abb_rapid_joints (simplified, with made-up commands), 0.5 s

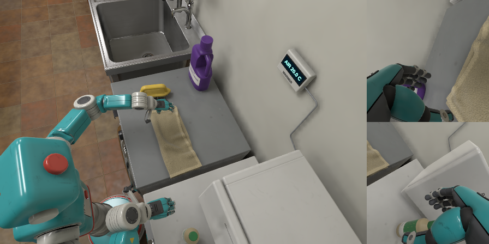R joints 131 53 -97 134 80 -84 82, 313 -106 242, 8 0 -100, 100 0 8, 50, tips 10 1 82, 14 61 83, 3 61 82, -8 61 80, -18 62 71. L joints 57 60 -43 91 52 -57 11, 451 281 122, 22 17 -96, -96 19 -19, 50, tips 10 -1 82, 14 -61 83, 2 -61 82, -9 -61 80, -18 -60 72. Torso joints 368. Camera 301 -180 906, 23 43 -87, 94 -34 8
T_ROB_R: MoveAbsJ [131.3,53.2,-97.3,134.2,79.8,-83.9,81.7], v10, fine, tool0;
T_ROB_R: g_MoveTo 50.5;
T_ROB_R: Set_thumb [10.1,0.7,82.0];
T_ROB_R: Set_index [13.6,61.1,82.8];
T_ROB_R: Set_middle [2.5,61.0,82.4];
T_ROB_R: Set_ring [-8.0,61.3,80.2];
T_ROB_R: Set_little [-18.2,62.1,70.9];
T_ROB_L: MoveAbsJ [57.0,60.1,-43.4,90.9,51.9,-57.4,10.8], v10, fine, tool0;
T_ROB_L: g_MoveTo 50.0;
T_ROB_L: Set_thumb [9.8,-0.9,82.2];
T_ROB_L: Set_index [13.7,-60.7,82.9];
T_ROB_L: Set_middle [2.4,-60.9,82.4];
T_ROB_L: Set_ring [-8.7,-61.1,80.1];
T_ROB_L: Set_little [-17.7,-59.8,71.7];
Set_torso [367.8];

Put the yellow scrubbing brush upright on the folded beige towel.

T_ROB_R: g_MoveTo 50.8;
T_ROB_R: Set_thumb [10.0,0.3,81.5];
T_ROB_R: Set_index [13.8,61.9,82.0];
T_ROB_R: Set_middle [2.8,61.4,82.5];
T_ROB_R: Set_little [-18.1,62.3,71.3];
T_ROB_L: MoveAbsJ [54.9,64.1,-42.9,91.7,39.9,-58.9,34.9], v100, fine, tool0;
T_ROB_L: g_MoveTo 50.1;
T_ROB_L: Set_thumb [10.0,-1.1,82.1];
T_ROB_L: Set_index [13.7,-60.8,82.9];
T_ROB_L: Set_middle [2.4,-60.4,82.4];
T_ROB_L: Set_ring [-8.7,-61.0,80.1];
T_ROB_L: Set_little [-18.3,-62.5,70.6];
